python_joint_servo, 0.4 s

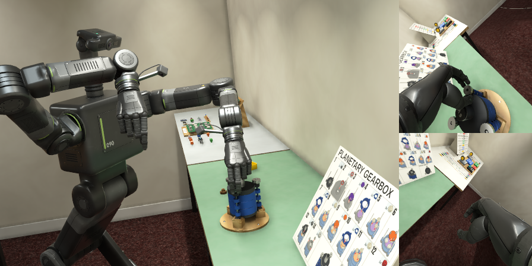R joints 143 45 -112 116 -88 102 -74, 415 -241 353, 0 0 -100, 70 -71 0, 21, tips 15 22 124, 15 72 126, 6 44 74, -10 40 66, -22 39 59. L joints 97 27 -99 89 91 -46 6, 531 8 141, -1 0 -100, -55 83 0, 28, tips 16 -25 125, 24 -68 126, 7 -67 126, -10 -42 56, -22 -42 51. Torso joints 294. Base. Camera 1139 -1039 628, -55 80 -24, 84 53 -12
right.servo_j([2.490, 0.785, -1.954, 2.028, -1.538, 1.773, -1.290])
right.gripper.move(0.021)
right.move_thumb(0.015, 0.022, 0.124)
right.move_index(0.015, 0.072, 0.126)
right.move_middle(0.006, 0.044, 0.074)
right.move_ring(-0.010, 0.040, 0.066)
right.move_little(-0.022, 0.039, 0.059)
left.servo_j([1.690, 0.478, -1.736, 1.547, 1.588, -0.802, 0.102])
left.gripper.move(0.028)
left.move_thumb(0.016, -0.025, 0.125)
left.move_index(0.024, -0.068, 0.126)
left.move_middle(0.007, -0.067, 0.126)
left.move_ring(-0.010, -0.042, 0.056)
left.move_little(-0.022, -0.042, 0.051)
torso.move(0.294)
base.move(0.000, 0.000, 0.000)

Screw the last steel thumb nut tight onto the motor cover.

right.servo_j([2.489, 0.786, -1.955, 2.029, -1.540, 1.772, -1.290])
right.move_thumb(0.015, 0.021, 0.124)
right.move_index(0.015, 0.071, 0.126)
right.move_little(-0.021, 0.039, 0.059)
left.servo_j([1.663, 0.405, -1.687, 1.695, 1.020, -1.165, 1.175])
left.move_thumb(0.016, -0.025, 0.124)
left.move_middle(0.007, -0.068, 0.126)
left.move_ring(-0.010, -0.040, 0.062)
left.move_little(-0.021, -0.039, 0.057)
